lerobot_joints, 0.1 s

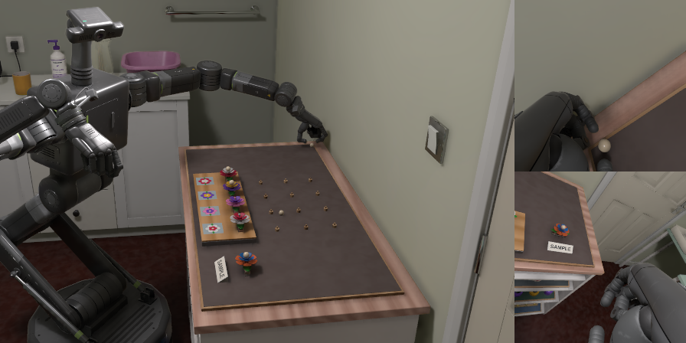R joints 136 81 -91 123 -90 90 -138, 400 -340 261, 0 0 -100, 100 0 0, 14, tips 17 27 106, 18 67 108, 6 43 74, -10 40 66, -21 39 60. L joints 95 71 -96 64 -109 51 -142, 559 635 23, 0 0 -100, -81 -59 0, 21, tips 16 -21 106, 17 -71 108, 6 -43 74, -10 -40 66, -22 -39 60. Torso joints 204. Base. Camera 1296 -1310 893, -40 81 -43, 89 45 2
{"right_j1.pos": 135.8, "right_j2.pos": 80.9, "right_j3.pos": -90.9, "right_j4.pos": 122.7, "right_j5.pos": -89.6, "right_j6.pos": 90.0, "right_j7.pos": -138.1, "right_grip.pos": 14, "right_thumb_x.pos": 16.9, "right_thumb_y.pos": 26.6, "right_thumb_z.pos": 105.9, "right_index_x.pos": 17.6, "right_index_y.pos": 67.2, "right_index_z.pos": 107.7, "right_middle_x.pos": 5.7, "right_middle_y.pos": 43.4, "right_middle_z.pos": 74.3, "right_ring_x.pos": -9.7, "right_ring_y.pos": 40.5, "right_ring_z.pos": 65.6, "right_little_x.pos": -21.4, "right_little_y.pos": 38.7, "right_little_z.pos": 59.5, "left_j1.pos": 94.7, "left_j2.pos": 71.5, "left_j3.pos": -95.5, "left_j4.pos": 64.2, "left_j5.pos": -108.8, "left_j6.pos": 50.9, "left_j7.pos": -142.5, "left_grip.pos": 22, "left_thumb_x.pos": 16.5, "left_thumb_y.pos": -21.3, "left_thumb_z.pos": 106.2, "left_index_x.pos": 17.0, "left_index_y.pos": -71.2, "left_index_z.pos": 107.5, "left_middle_x.pos": 6.0, "left_middle_y.pos": -43.3, "left_middle_z.pos": 73.8, "left_ring_x.pos": -10.2, "left_ring_y.pos": -40.0, "left_ring_z.pos": 65.8, "left_little_x.pos": -21.7, "left_little_y.pos": -38.9, "left_little_z.pos": 59.6, "t1.pos": 204.4, "forward.pos": 0.0, "left.pos": 0.0, "turn_left.pos": 0.0}

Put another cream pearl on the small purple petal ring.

{"right_j1.pos": 135.8, "right_j2.pos": 80.9, "right_j3.pos": -90.9, "right_j4.pos": 122.7, "right_j5.pos": -89.6, "right_j6.pos": 90.0, "right_j7.pos": -138.1, "right_grip.pos": 14, "right_thumb_x.pos": 16.9, "right_thumb_y.pos": 26.6, "right_thumb_z.pos": 105.9, "right_index_x.pos": 17.6, "right_index_y.pos": 67.2, "right_index_z.pos": 107.7, "right_middle_x.pos": 5.7, "right_middle_y.pos": 43.5, "right_middle_z.pos": 74.5, "right_ring_x.pos": -9.8, "right_ring_y.pos": 40.5, "right_ring_z.pos": 65.7, "right_little_x.pos": -21.2, "right_little_y.pos": 38.8, "right_little_z.pos": 60.1, "left_j1.pos": 93.3, "left_j2.pos": 71.0, "left_j3.pos": -95.7, "left_j4.pos": 63.1, "left_j5.pos": -108.7, "left_j6.pos": 48.8, "left_j7.pos": -142.3, "left_grip.pos": 18, "left_thumb_x.pos": 16.8, "left_thumb_y.pos": -22.1, "left_thumb_z.pos": 106.2, "left_index_x.pos": 17.0, "left_index_y.pos": -66.2, "left_index_z.pos": 107.5, "left_middle_x.pos": 6.0, "left_middle_y.pos": -43.3, "left_middle_z.pos": 73.9, "left_ring_x.pos": -10.2, "left_ring_y.pos": -40.0, "left_ring_z.pos": 65.7, "left_little_x.pos": -21.4, "left_little_y.pos": -38.9, "left_little_z.pos": 59.7, "t1.pos": 204.4, "forward.pos": 0.1, "left.pos": -0.1, "turn_left.pos": 0.0}
